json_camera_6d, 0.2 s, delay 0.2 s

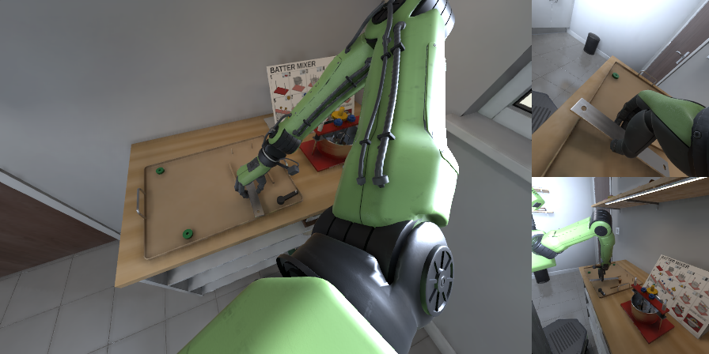R -46 50 596, 0 61 80, -96 21 -16, 24, tips 15 27 124, 24 66 125, 6 66 125, -10 42 57. Base. Head -41 53. Camera 555, 0 -61 -80
{"arm": {"position": [-0.046, 0.050, 0.596], "rotation": [0.265, 0.768, -0.583, -0.964, 0.211, -0.161], "gripper": 0.024, "thumb": [0.015, 0.027, 0.124], "index": [0.024, 0.066, 0.125], "middle": [0.006, 0.066, 0.125], "ring": [-0.010, 0.042, 0.057]}, "base": [0.000, 0.000, 0.000], "head": [-0.713, 0.919]}

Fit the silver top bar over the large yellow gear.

{"arm": {"position": [-0.046, 0.047, 0.591], "rotation": [0.265, 0.768, -0.583, -0.964, 0.210, -0.162], "gripper": 0.009, "thumb": [0.017, 0.055, 0.114], "index": [0.022, 0.051, 0.120], "middle": [0.005, 0.052, 0.119], "ring": [-0.011, 0.042, 0.056]}, "base": [0.000, 0.000, 0.000], "head": [-0.711, 0.919]}
